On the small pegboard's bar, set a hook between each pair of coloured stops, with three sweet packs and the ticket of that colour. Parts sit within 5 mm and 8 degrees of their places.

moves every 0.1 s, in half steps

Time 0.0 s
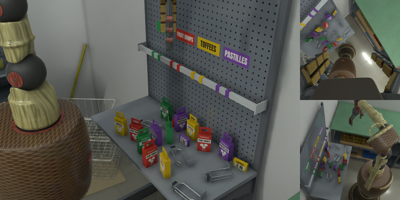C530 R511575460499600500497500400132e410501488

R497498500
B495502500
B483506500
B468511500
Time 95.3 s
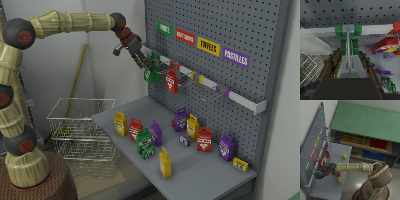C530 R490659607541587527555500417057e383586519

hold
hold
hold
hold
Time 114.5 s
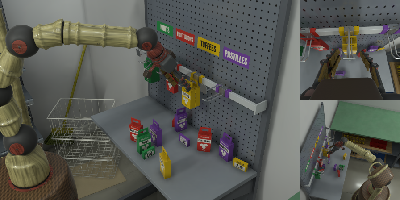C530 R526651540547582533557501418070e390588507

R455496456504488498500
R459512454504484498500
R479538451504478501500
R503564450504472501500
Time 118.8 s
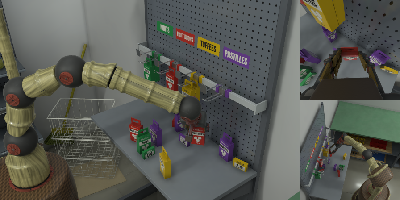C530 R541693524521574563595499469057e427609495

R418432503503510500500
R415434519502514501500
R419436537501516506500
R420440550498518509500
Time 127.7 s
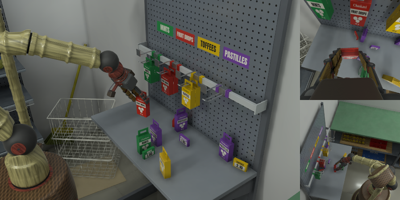C530 R485673557538583541574499433057e361588503

R548416536503528500500
R543424533503528500500
R535436527503524500500
R524452518503518500500
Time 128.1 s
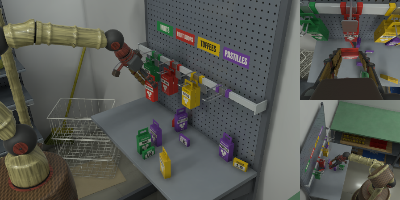C530 R494658565545583534561500420057e366585504

R516470509503512500500
R506482505
hold
hold
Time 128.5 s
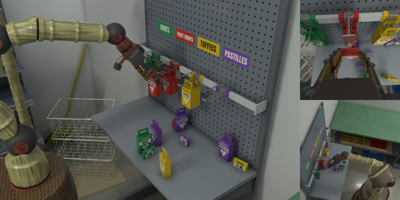C530 R496654566546583532556500417057e368584505

hold
hold
hold
R498498496
hold
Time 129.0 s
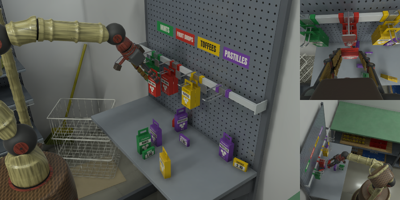C530 R496655566547582532556500417057e367585505

hold
hold
R506500505
R516502509
R520506513500502500500
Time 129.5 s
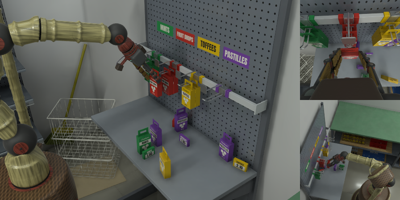C530 R499655568547583532556500417057e369585506

R522506514
R520508513
R520508513
R517508510
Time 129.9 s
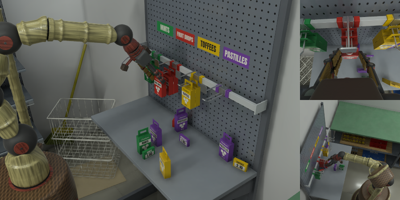C530 R503658571547583531555500417057e375585508

R514504508
R508500503
hold
hold
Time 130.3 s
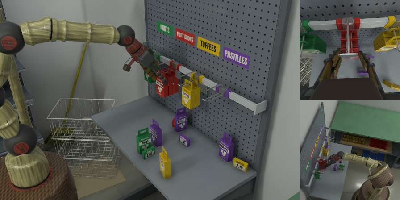C530 R505659572547583532556500417057e377585509

R498496499501500498512
hold
hold
hold
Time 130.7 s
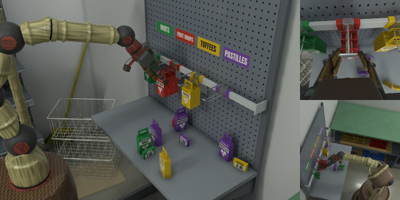C530 R505659572547582532555500417063e377585509

hold
hold
R495494496
R489484492
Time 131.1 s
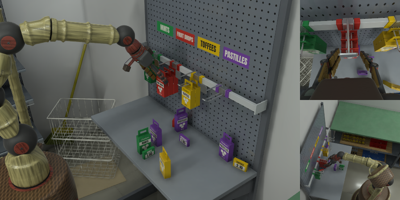C530 R505658572547582532556500417069e377585509

R482470487500500500504
R478460483500498500500
R474456478500496500500
R467454467497488500500
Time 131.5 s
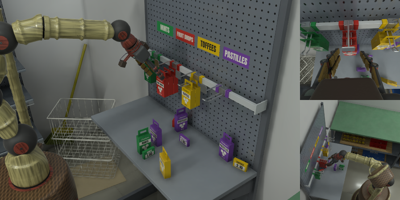C530 R501651568547582533557500418069e372584507

R461454458497480500500
R463466457497472500500
R470480457497468500500
R479498459496464502500
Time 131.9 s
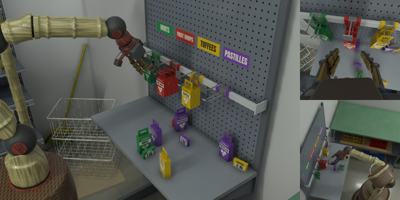C530 R494645560539583540573499431073e366584504

R485510461496462502500
R488520463498462503500
R488524463499460502500
R489528464500460500500
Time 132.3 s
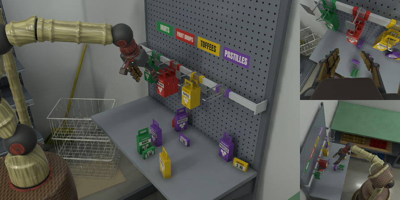C530 R492650552526584548589499455073e369584505

R492532464500460500500
R495538464500462500500
R496542462500462500500
R496548459500460500500
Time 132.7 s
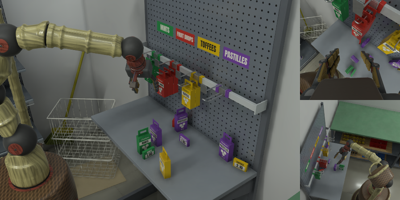C530 R491658545511583554598499481073e378586504

R495552456500460500500
R498556453500460500500
R498560453500462500500
R499564452500462500500
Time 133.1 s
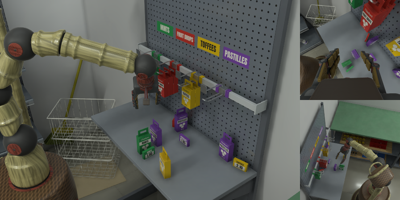C530 R491670536496583556600499509073e390589503

R499566452499460502500
R502568451500460503500
R503570450500462503500
R502566454502466501500
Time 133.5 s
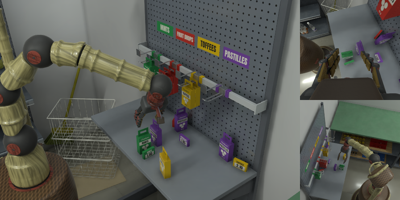C530 R492685526479582553593500537073e405594500

R500556460502472501500
R499540472502480501500
R500524480500486500500
R498510489
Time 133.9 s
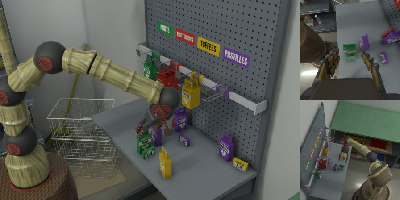C530 R492693521471581551587500549073e414599498

hold
hold
R497496500500500500500
R499498502
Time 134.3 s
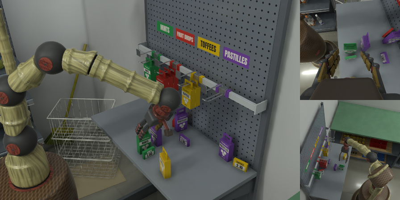C530 R492693520471581550587500549073e414599497

R495508506
R490520513
R485530519
R485534524
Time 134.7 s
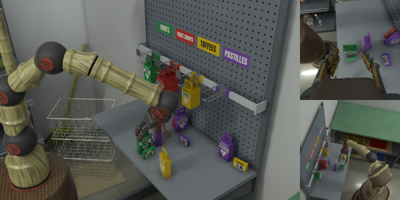C530 R491698524471582550587500549073e414600498

R485536524
R486534522500500500482
R487528518
R490520513
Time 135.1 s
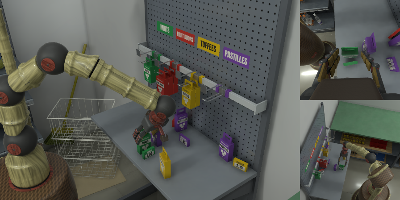C530 R488706528471582550587501549073e415601500

R492510507
hold
Re494518501
hold
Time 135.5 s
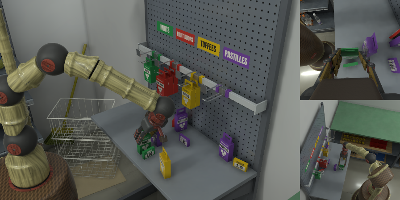C530 R488707529471582550587501549057e414602500

Re497514500
hold
hold
R498482499
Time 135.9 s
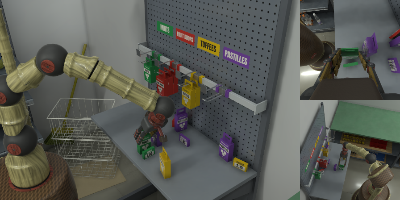C530 R488707529471582550587501549057e414603500

R498470499
R496464502498502499500
R493466510498506499500
R489458524498512499500
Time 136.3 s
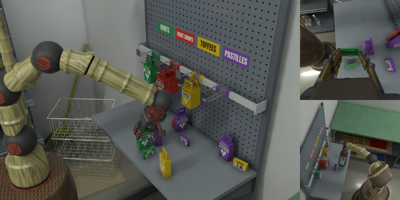C530 R487700530473582550588501547057e411600501

R483448540497520498500
R476434555497528498500
R472424564497536498500
R471422568497538498500
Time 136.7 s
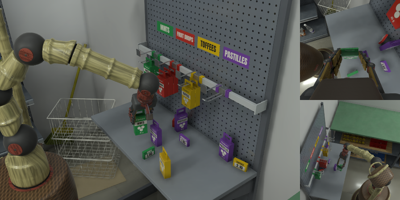C530 R482687542486584552596500527057e396594504

R470422570498538499500
R470424570501538498500
R472426569501538498500
R472428569504538498500
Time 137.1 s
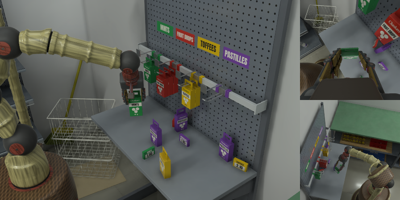C530 R477673557501585553600499499057e377588505

R475432569504538498500
R478436569506538499500
R481440568504538501500
R488450566504540501500
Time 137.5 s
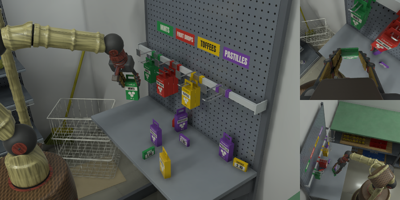C530 R472661572517584552596498472057e364586504

R493458565503540500500
R498470562503538500500
R504478558500538500500
R506488552502538501500
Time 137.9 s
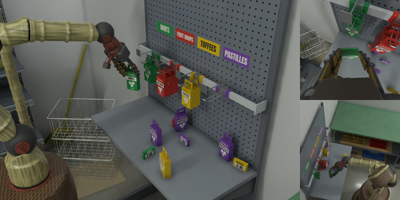C530 R473656585531584545584498446057e361585502

R507488548503538500500
R506492542504538498500
R504492538504538498500
R503492532506534499500
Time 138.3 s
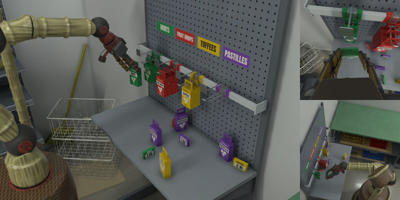C530 R474655594543583536567498426057e364584503

R503492525507530498500
R501494516506522499500
R500496507504514498500
R500494503
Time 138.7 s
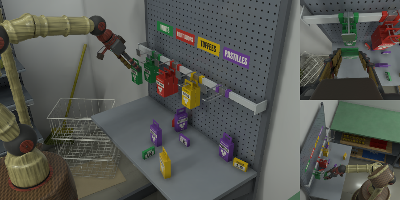C530 R475654597548582532555500417057e365584504

R498496499
hold
hold
R506500505
R516504509499500502500
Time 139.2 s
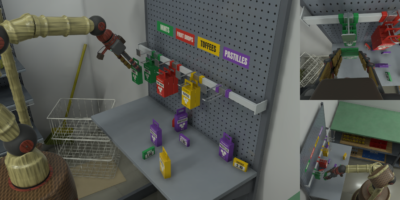C530 R476654597548581532556500417057e366584505

R522508511
R523508513499500502500
R520508513
R520508513
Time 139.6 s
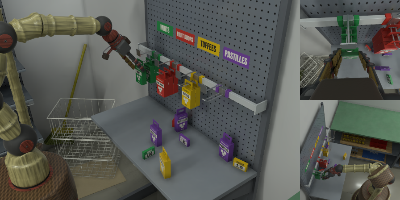C530 R481657601547582531556500417057e371585509

R519506512
R517504508
hold
R501498498
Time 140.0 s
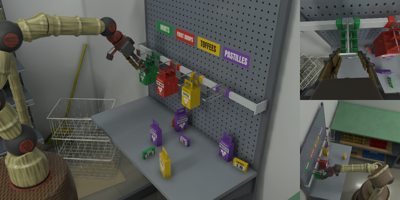C530 R484659603547582531556500417057e374585512

hold
hold
R497496498500500500512
hold
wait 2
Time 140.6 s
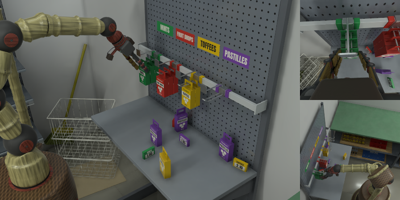C530 R484659603547582531556500417057e374585512

R498496499
hold
hold
hold
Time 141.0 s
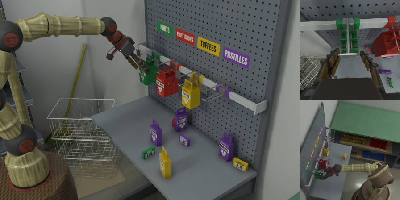C530 R484659603547582531556500417069e374585512

R494490495
R487478490
R480466487
R475462483
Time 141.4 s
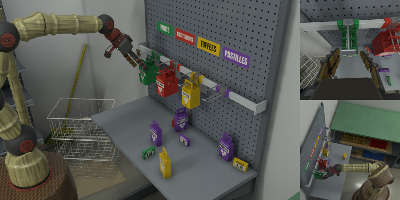C530 R482654601547582531556500417069e372585510

R470460480500494503496
R465460473500486507500
R464464468501480508500
R468470466503478510500
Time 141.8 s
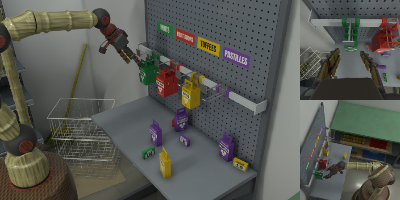C530 R475647596540584537564503423069e366583505

R479486461504476511500
R496504452506472512500
R514522442509468512500
R528532436514466511500
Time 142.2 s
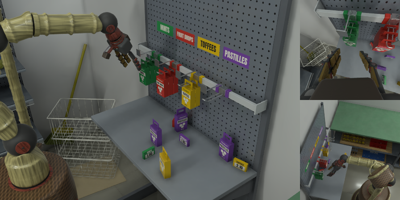C530 R475649586524584548578513438065e365583504

R538540433517466508500
R543546430518466506500
R546552429519468505500
R550554430520468503500
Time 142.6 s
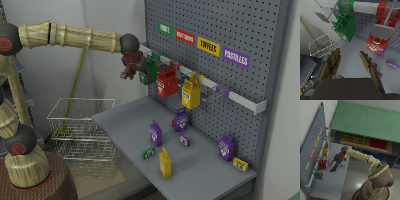C530 R485659572507577564589524461065e377586507

R553554430522470501500
R553556430523470500500
R553560430523472500500
R556560432524472498500
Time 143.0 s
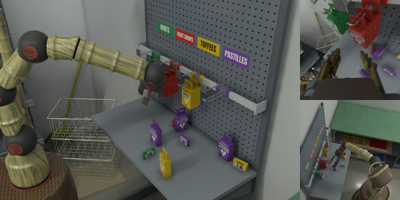C530 R497671558492565576594529485065e400592505

R560560438525472497500
R562562444526472495500
R563562453526472492500
R565562461524472491500
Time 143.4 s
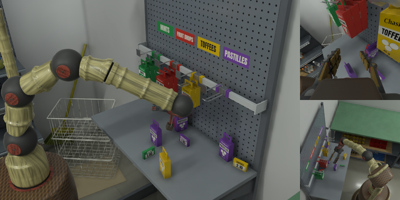C530 R511684547477550583596526511065e426607499

R566560472523474490500
R568560486522474487500
R568558506519474485500
R569556528516474482500
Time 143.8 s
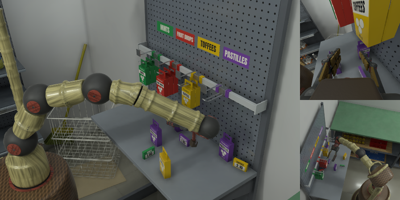C530 R525697545464540584593515533065e449628495

R566548545512476481500
R555538554506480482500
R540526553504484485500
R526514542501488488500
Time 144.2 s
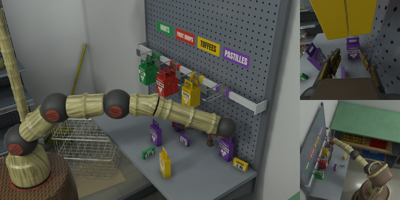C530 R536706555456541580588503547065e463648500

R517506528500494493500
hold
hold
hold
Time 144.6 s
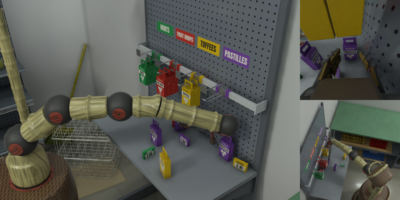C530 R538706557456542579588501548065e466652503

R497496500501500498500
hold
hold
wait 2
R497494498
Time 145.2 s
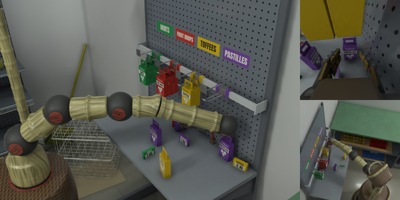C530 R538706558456542580587500548065e466652503

Re502532501
Re502532501
hold
hold
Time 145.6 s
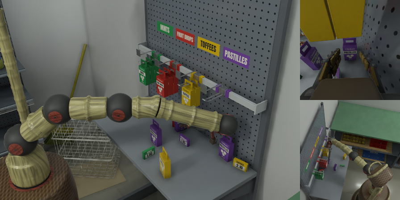C530 R538706558456542580588500548065e465653503

R491502508
R485508519
R481512528
R479512531
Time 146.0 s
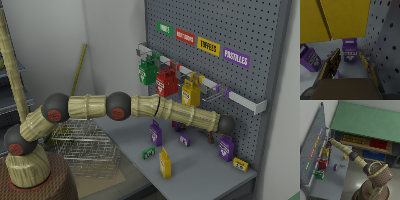C530 R536708561456541580587500549065e464652505

R479514531
R480512530500502500500
R483510525
R487506518
